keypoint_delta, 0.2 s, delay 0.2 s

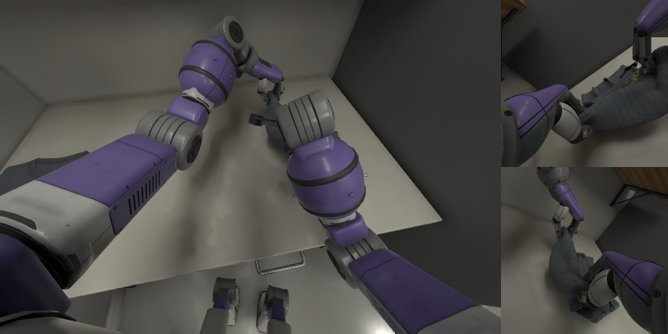R 119 354 317, 4 99 11, 42 -12 90, 5, tips 16 38 124, 20 59 125, 4 58 124, -12 56 122. L 68 355 496, 11 99 4, -97 11 -23, 9, tips 16 -37 123, 20 -62 126, 3 -60 125, -12 -56 122. Base. Head 9 57. Camera 1273, 0 84 54, 100 0 0

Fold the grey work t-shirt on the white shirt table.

R516470486514497533506493524t503528487i500481492m501493497r500496498 L486470489541497513520493512t503473487i501520493m501509496r500501499 B500500500
